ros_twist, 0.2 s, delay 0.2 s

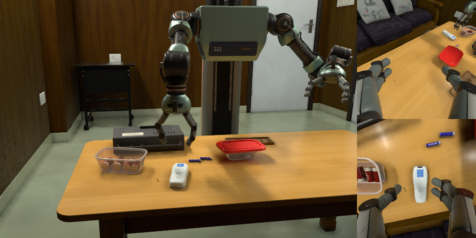R 665 -309 111, 0 0 -100, 17 99 0, 62, tips 0 -40 145, 12 39 147, -12 39 147. L 541 237 223, 63 -53 -56, -64 -77 0, 106, tips 0 62 145, 12 -61 147, -12 -61 147. Base. Camera 1623 -383 420, -97 8 -24, 9 100 0

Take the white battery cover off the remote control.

right_twist: {linear: {x: -0.001, y: 0.000, z: 0.002}, angular: {x: 0.00, y: 0.00, z: 0.00}}
right_gripper: {position: 0.062}
right_thumb: {thumb_x: 0.000, thumb_y: 0.000, thumb_z: 0.000}
right_index: {index_x: 0.000, index_y: 0.000, index_z: 0.000}
right_middle: {middle_x: 0.000, middle_y: 0.000, middle_z: 0.000}
left_twist: {linear: {x: -0.002, y: 0.000, z: 0.001}, angular: {x: 0.00, y: 0.00, z: 0.00}}
left_gripper: {position: 0.106}
left_thumb: {thumb_x: 0.000, thumb_y: 0.000, thumb_z: 0.000}
left_index: {index_x: 0.000, index_y: 0.000, index_z: 0.000}
left_middle: {middle_x: 0.000, middle_y: 0.000, middle_z: 0.000}
cmd_vel: {linear: {x: 0.143, y: 0.008}, angular: {z: -0.04}}
